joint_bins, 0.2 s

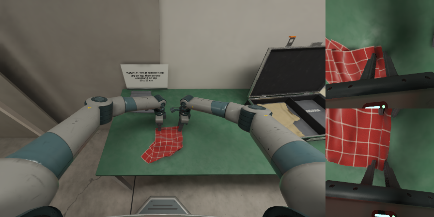R joints 61 22 -91 68 -104 69 -41, 633 -125 15, -8 9 -99, 100 -1 -8, 26. L joints 66 7 -102 59 80 -68 -34, 634 22 14, -8 0 -100, 100 0 -8, 23. Torso joints 885. Base. Head 0 49. Camera 135 -1 807, 66 0 -75, 0 -100 0

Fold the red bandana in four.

128 128 128 129 127 128 129 46 128 128 128 128 128 128 128 45 128 128 128 128 128 128
